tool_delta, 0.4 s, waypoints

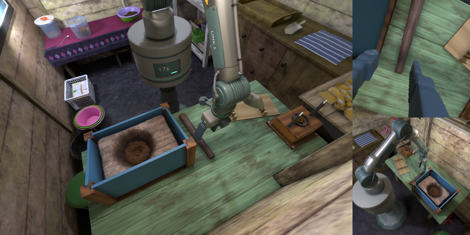R 113 570 329, -6 99 11, 87 0 50, 60. Base. Camera 1504, -5 83 56, 100 6 0

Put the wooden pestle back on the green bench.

R500498500500500499500 B500500500
